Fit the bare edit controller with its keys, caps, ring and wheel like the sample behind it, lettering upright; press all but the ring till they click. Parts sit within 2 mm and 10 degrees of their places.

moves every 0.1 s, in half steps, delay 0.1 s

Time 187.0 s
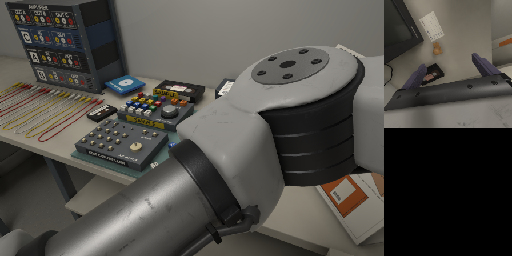C535 R582564227500600500416500554110e521526292

hold
B504502500
B516506500
B531511500
B545515500
B554519500
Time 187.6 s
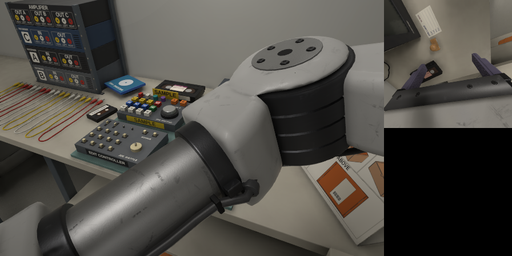C535 R584564238500600500416500554110e524526303

B557520500
B553519500
B544515500
B530511500
B514505500
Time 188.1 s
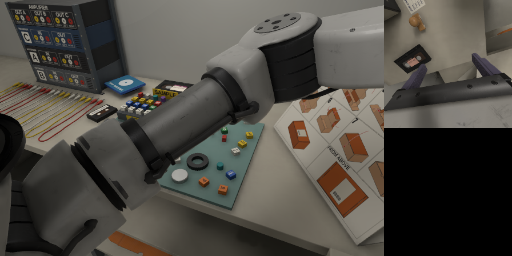C535 R590564263500600499416500554110e529527328

hold
hold
hold
hold
hold
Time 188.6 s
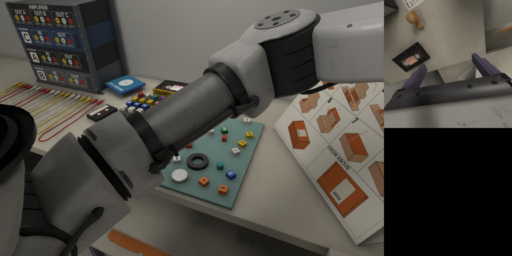C535 R590564263500600500416500554110e530527328

hold
R487504515500500500460
R471508534500500500460e469486538
R449512560500498500460e445478564
R434516575500496500500e429486578
R422524590
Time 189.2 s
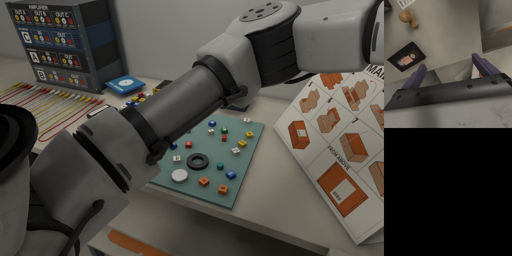C535 R583565272501600500415500553107e520524340

R416528597500494502460
R413530603500494502460
R411532601500492502460
R411534601500494502471
R411536601500494500500
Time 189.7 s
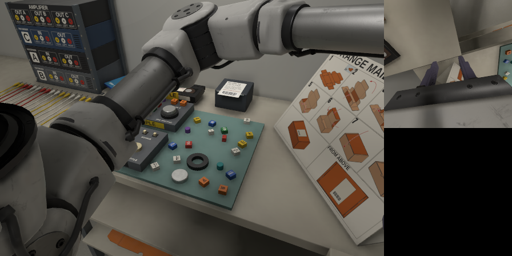C535 R562573296500600500413501549035e494530360

R413538601500494500500
R414542599500492502500
R416544599502492502500
R416548597502494502500
R416550597502494500500
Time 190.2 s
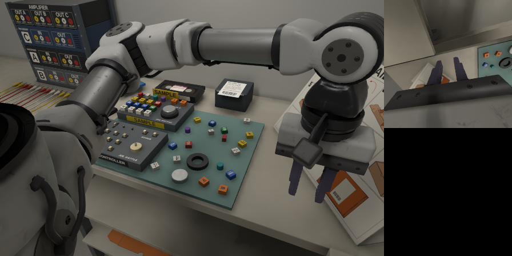C535 R540583321501600500410501544028e461539370

R418554596500494502500
R420560594500492502500
R422566588500494502500
R434568575502494500500
R449566558502494500500
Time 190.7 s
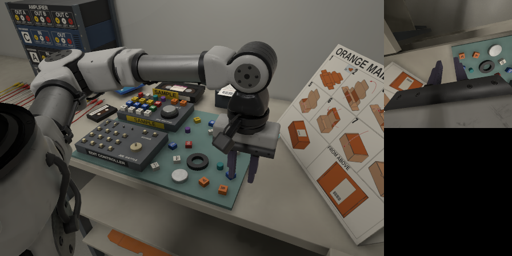C535 R520598344500600499408500539028e431551367

R469556536e459538485
R482544521500498500500e475528490
R493526507e490516495
R498514502
hold
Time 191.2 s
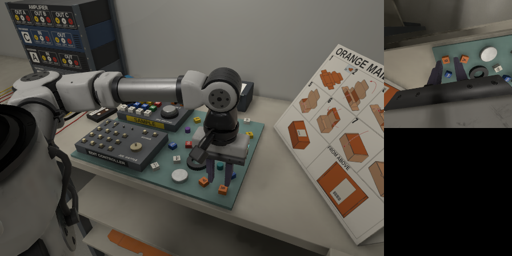C535 R514609351500600500407500537028e424557365

hold
hold
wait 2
R512512505
R519522510
R517528507
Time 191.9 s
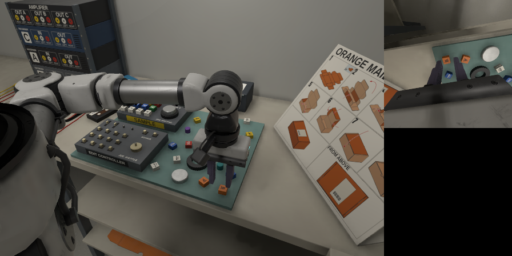C535 R516612352500600500407500537028e426558365

R506524502
R500524500
R500524500
R502518500
R500510500500500500472
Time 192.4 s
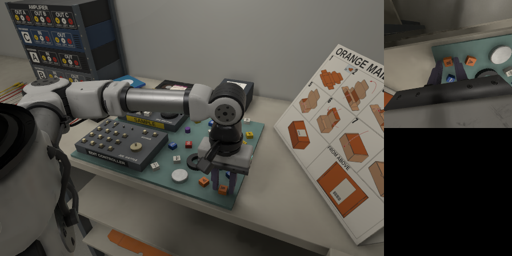C535 R517618352500600500407500537028e427560365

R498504500
R498502502
hold
hold
hold
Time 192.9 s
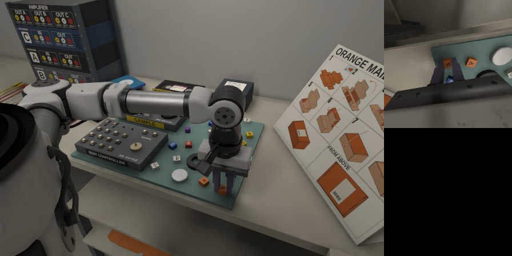C535 R517618352500600500407500537019e427560365

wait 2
R496480504
R487460513500496500500
R467444533500478500500
R449444556500456500500e446478479
R427448580500432500500e426484468
R414460593500416500500
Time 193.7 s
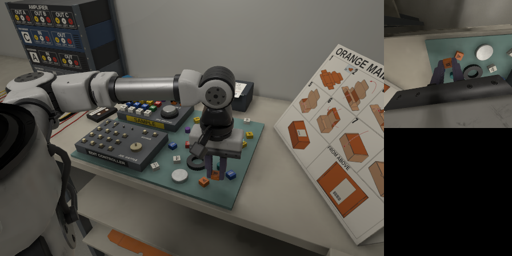C535 R509607361500600500402500517019e416555361

R405472603500408500500
R403480604500406500500
R403488606500406500500
R405494603500408502500
R414504591500416502500
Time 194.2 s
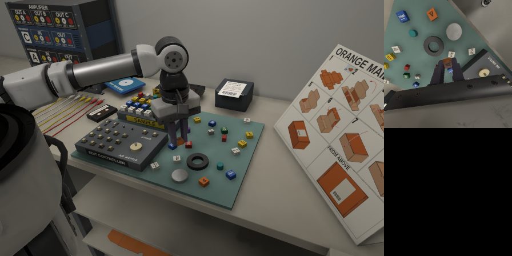C535 R486601386501600500419500441019e401552352

R427508576500428500500
R449512556502448500500e487510489
R467514537502466500500
R484512519
R493508507500494500500
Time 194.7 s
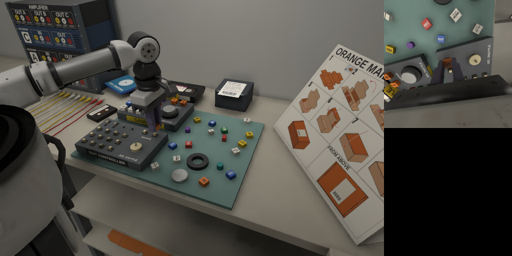C535 R471604402501600500457500410019e397554349

hold
R500502500
hold
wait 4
R500508502
R500516502500502500500
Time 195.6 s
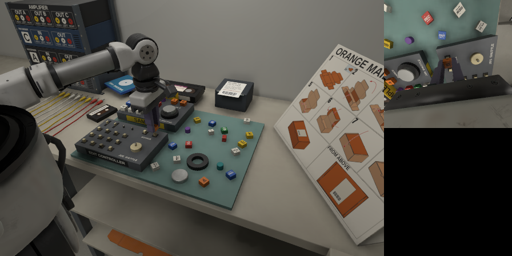C535 R471605402501600500458500409019e397554349

R500522502
R500518500
R500520500
R500522500
R500526500
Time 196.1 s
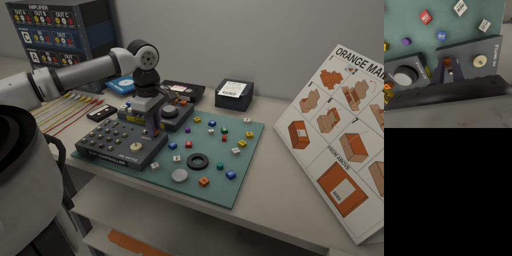C535 R471610402500600500457500410019e397556349

R500528500
R500530500
hold
hold
R500516500
R500504500498500500510
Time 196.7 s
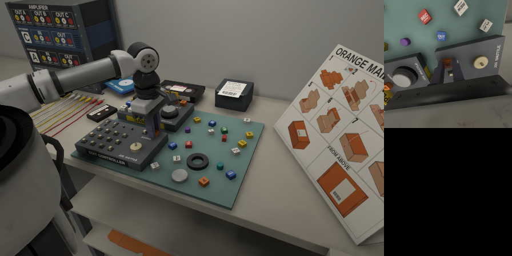C535 R471610402501600500457501410019e397556349

R500500500500500500505
R500500500500500500500
hold
hold
hold
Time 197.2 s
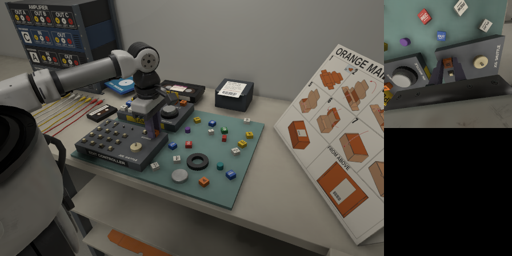C535 R471610402500600500457500410024e397556349

R500496500
R500482500
R506470500500498500504
R531474495500490500500
R559488489500480500500
R578502484500470500500
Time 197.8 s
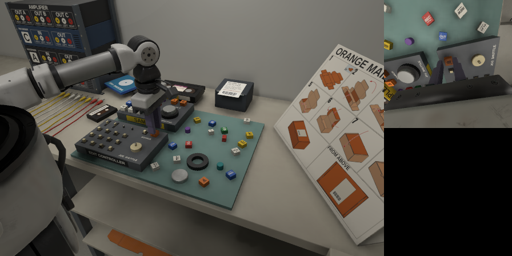C535 R475605402501600500461500408024e401554351

R580510485500464500500e549514534
R578520484500462500500e550518532
R573528486500466500500
R553532490500476500500
R531526495500486500500
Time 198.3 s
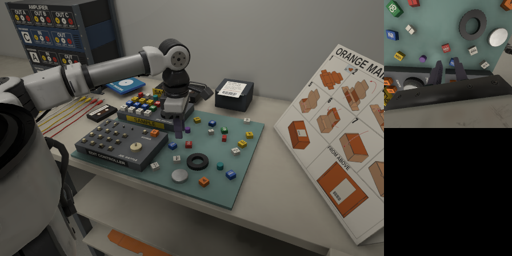C535 R494609398500600500489500401028e412557359

R512518497
R504510498
hold
hold
R500500500500498500500
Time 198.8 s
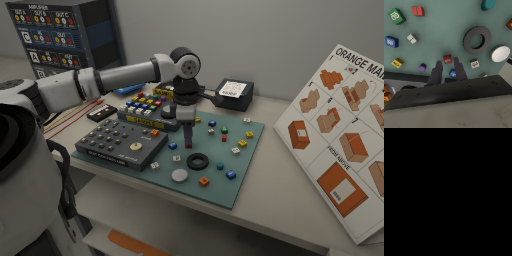C535 R496613397500600500493500400028e413558360

hold
hold
hold
R500510500500502500500
R498522500500504500500
R498526500
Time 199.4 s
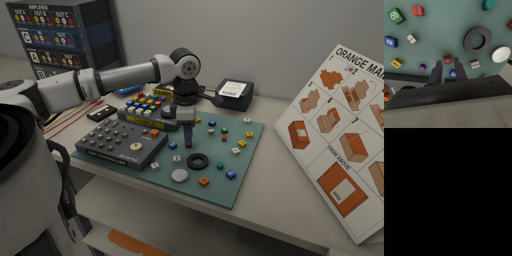C535 R496615397500600500493500400028e413559360

R500524502
R502516502
R500510502500500500472
hold
R498500498
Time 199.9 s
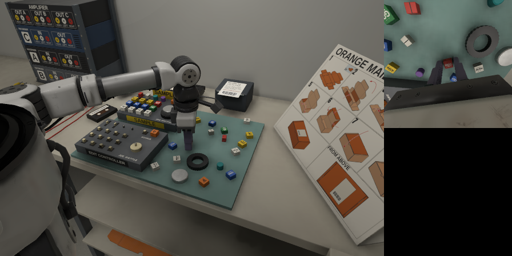C535 R496618398500600500492500400028e414560359

hold
R500500498
hold
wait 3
R496480502
R486458503500496500500
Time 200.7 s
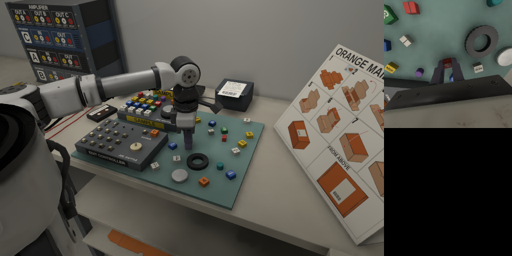C535 R496617397500600500492500400018e413560359

R457440507502478500500
R429436508500456500500
R403444510500430500500
R389458511500414500500e428490448
R381474512500404500500
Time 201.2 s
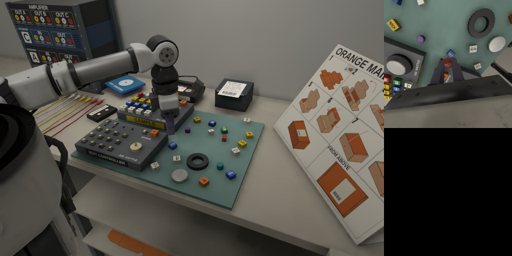C535 R478604400500600500535500406018e401554351

R378486514500406500500
R387498513500414500500
R399504512500424500500
R425512508500444500500
R451514506500466502500
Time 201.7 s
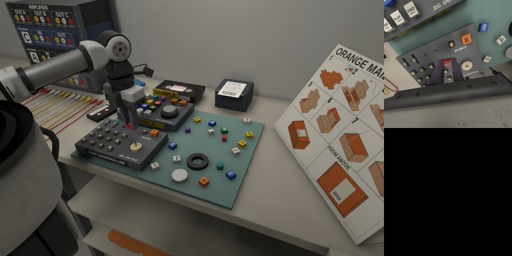C535 R451603403501600500587500451018e387554338

R478512502500484502500
R492508501
hold
R500502500
hold
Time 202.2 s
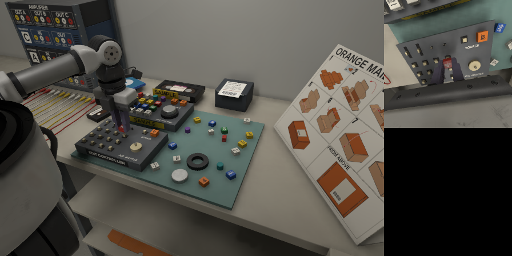C535 R448605403500600500590500457018e386555337

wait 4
R500508500
R500518500
R500522500
R500518500
R500518500
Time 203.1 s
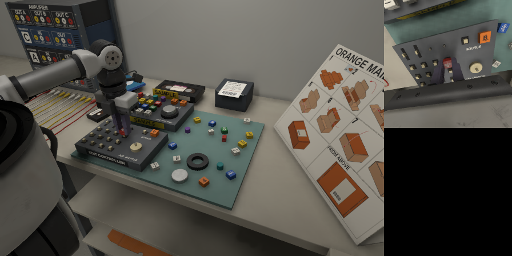C535 R448608403500600500590500457018e386557337

R500522500
R500532500
R500530500
R500530500
hold
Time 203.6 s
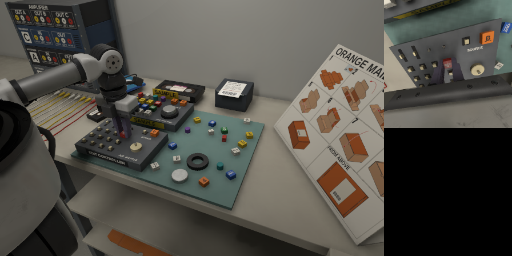C535 R448610403500600501590500457018e386558336

hold
R500516500
R500504500498500500510
R500502500498500500505
R500500500
hold
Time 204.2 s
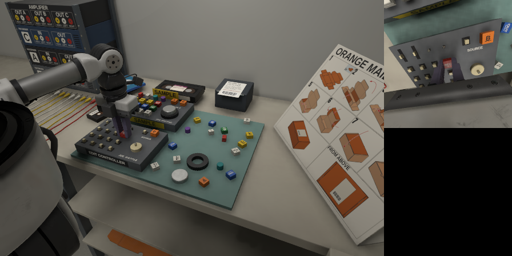C535 R448610403500600500590500457019e386558336

hold
hold
R500496500
R502480500
R508464495500502500505e502490504
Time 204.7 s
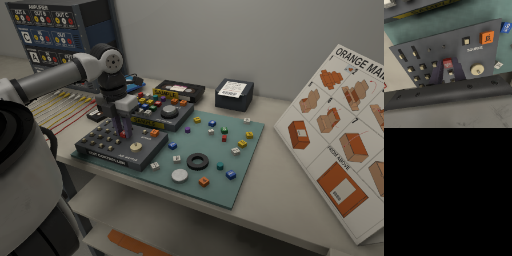C535 R448609403500600500590500457023e386557337

R536466473500506500500
R566480449500510500500
R590492433500516500500
R594498430500518500500
R596502428500520500500
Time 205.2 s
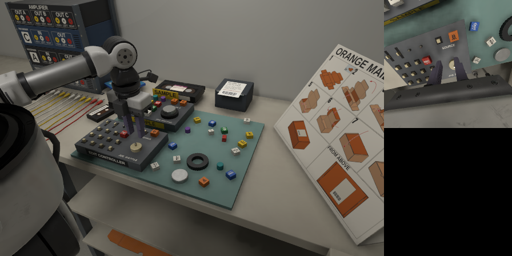C535 R464604391500600500586500448028e389555340

R596504428500522500500
R596506428498522500500e541508542
R594508428498522500500e552510546
R594512430498520500500e560512549
R594516430500520498500
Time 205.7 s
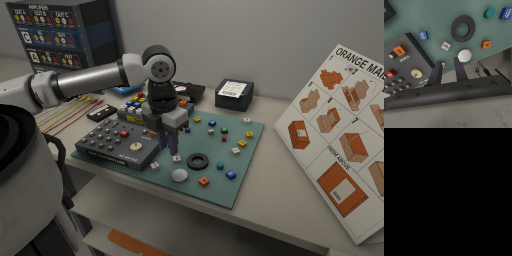C535 R488605373500600500575500433028e400556351

R588522435500518498500
R577526442500516500500
R556528458500512500500
R534526475500508498500
R515518489500504498500
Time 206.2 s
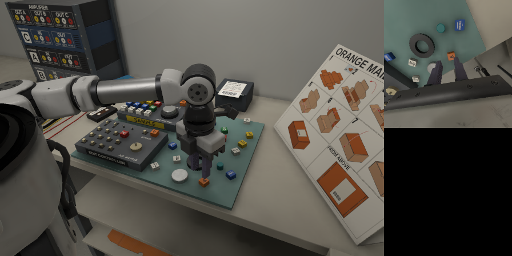C535 R505611360500600500566500425028e414559360

R506512497
hold
R500502500
hold
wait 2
R500510500
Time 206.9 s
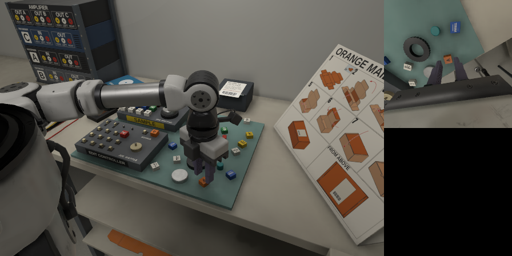C535 R506613359500600500565500424028e414560360

R500520500
R500524500
R500522500
R500516500
R500510500500500500471
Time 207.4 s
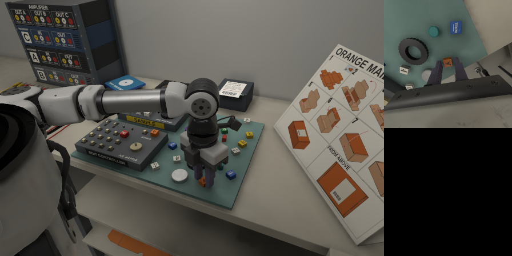C535 R506618359500600500565500424028e414562360

hold
hold
hold
hold
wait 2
R496480504
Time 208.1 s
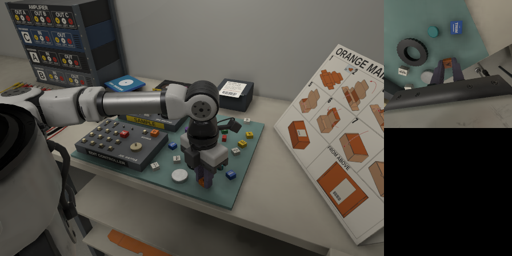C535 R506618359500600500565500424019e414562360

R487460513500502500500e488488495
R469444536500516500500
R449442556500534500500
R431448577500554500500
R421460586500566502500
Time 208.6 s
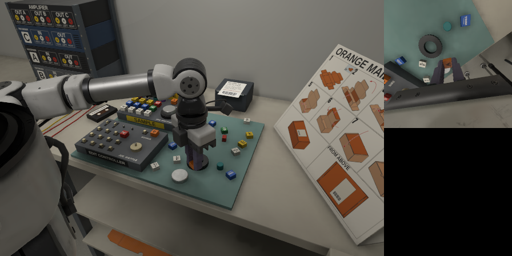C535 R496606369501600500548500412019e406556356

R414472593500572502500e451484466
R412482595500572500500e460492469
R412490597500572500500e464498471
R414494595502572500500e472496476
R421504586502568502500e483502485
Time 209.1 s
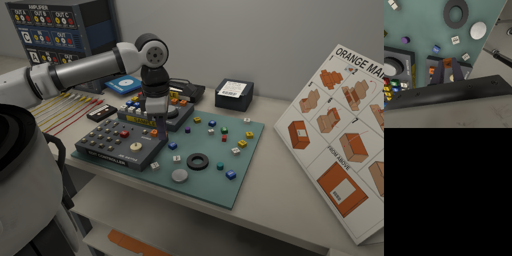C535 R475602393501600500489500401019e396554348

R432508575502558502500e491502491
R449514554500542502500e493502493
R467514537500528500500
R482512519
R493508509
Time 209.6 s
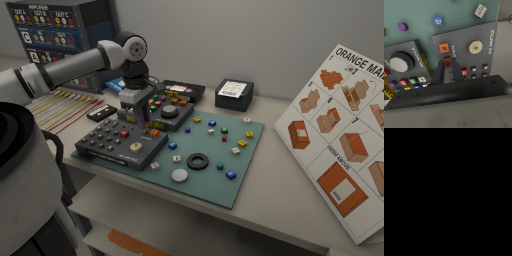C535 R463604406500600500457500410019e395554346

R500504502
hold
hold
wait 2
R500508500
R500516500
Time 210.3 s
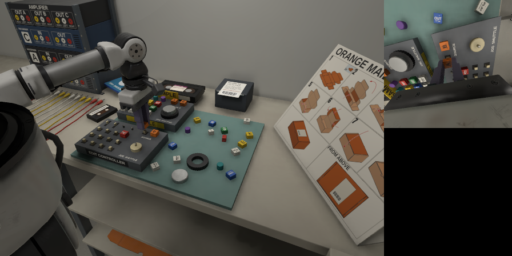C535 R463605406500600500457500410019e395555346

R500520500
R500520500
R500520500
R500522500
R500530500
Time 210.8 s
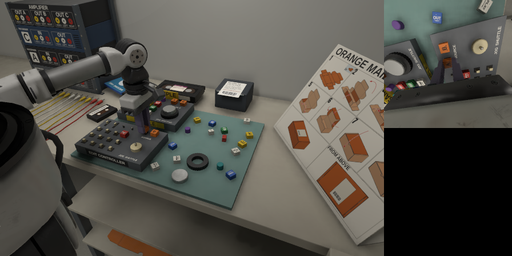C535 R463609406500600500457500410019e395557346

R500530500
R500532500
hold
hold
R500516500
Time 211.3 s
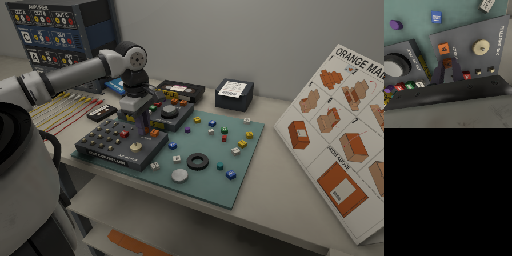C535 R463610406500600501457501410019e395557346

R500504500498500500510
R500502500498500500505
R500500500
hold
hold
